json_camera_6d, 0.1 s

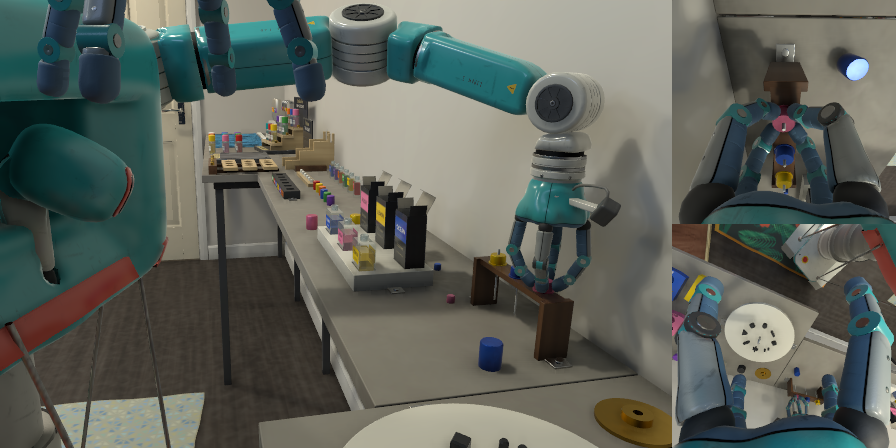R -85 -79 287, -1 97 25, 15 -25 96, 126, tips 0 -73 123, 72 0 123, 0 72 123, -72 0 123. L 258 69 661, -1 97 25, -53 21 -83, 15, tips 0 14 122, 14 0 122, 0 -15 123, -15 0 123. Base. Camera 321, 1 -97 -25
{"right": {"position": [-0.085, -0.079, 0.287], "rotation": [-0.989, -0.051, 0.140, 0.148, -0.249, 0.957], "gripper": 0.126, "thumb": [0.000, -0.073, 0.123], "index": [0.072, 0.000, 0.123], "middle": [0.000, 0.072, 0.123], "ring": [-0.072, 0.000, 0.123]}, "left": {"position": [0.258, 0.069, 0.661], "rotation": [0.851, 0.142, -0.506, -0.525, 0.207, -0.825], "gripper": 0.015, "thumb": [0.000, 0.014, 0.122], "index": [0.014, 0.000, 0.122], "middle": [0.000, -0.015, 0.123], "ring": [-0.015, 0.000, 0.123]}, "base": [0.000, 0.000, 0.000]}

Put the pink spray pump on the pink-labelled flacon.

{"right": {"position": [-0.085, -0.079, 0.287], "rotation": [-0.989, -0.050, 0.140, 0.148, -0.249, 0.957], "gripper": 0.126, "thumb": [0.000, -0.073, 0.123], "index": [0.072, 0.000, 0.123], "middle": [0.000, 0.072, 0.123], "ring": [-0.072, 0.000, 0.123]}, "left": {"position": [0.258, 0.059, 0.659], "rotation": [0.851, 0.142, -0.506, -0.526, 0.207, -0.825], "gripper": 0.000, "thumb": [0.000, -0.002, 0.113], "index": [-0.008, 0.000, 0.109], "middle": [0.000, 0.009, 0.108], "ring": [0.009, 0.000, 0.108]}, "base": [0.000, 0.000, 0.000]}
